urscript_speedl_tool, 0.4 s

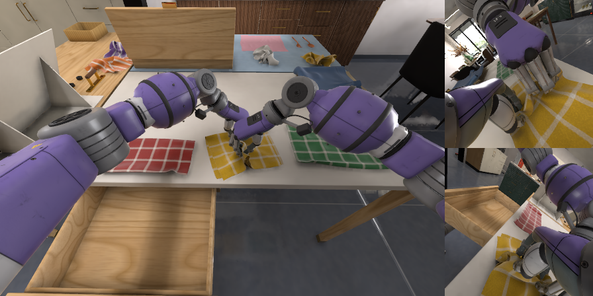R 66 408 327, -2 100 0, -100 -2 0, 1, tips 16 42 122, 21 57 125, 4 57 124, -13 53 122. L 51 437 416, 3 100 0, -100 3 0, 10, tips 16 -38 122, 21 -61 124, 4 -64 124, -12 -63 122. Base. Head 0 50. Camera 1252, 0 77 64, 100 0 0

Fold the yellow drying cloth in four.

speedl(in_tool([0.000, 0.000, 0.000, 0.00, 0.00, 0.00]), a=5) # right
rq_move(255) # right
set_thumb([0.000, 0.000, 0.000]) # right
set_index([0.000, 0.000, 0.000]) # right
set_middle([0.000, 0.000, 0.000]) # right
set_ring([0.000, 0.000, 0.000]) # right
speedl(in_tool([0.000, 0.007, -0.001, 0.00, 0.00, 0.00]), a=5) # left
rq_move(251) # left
set_thumb([0.001, -0.005, 0.001]) # left
set_index([0.000, 0.007, -0.002]) # left
set_middle([0.000, 0.003, 0.000]) # left
set_ring([0.000, 0.003, 0.000]) # left
set_base([0.000, 0.000, 0.000])
set_head([0.00, 0.00])
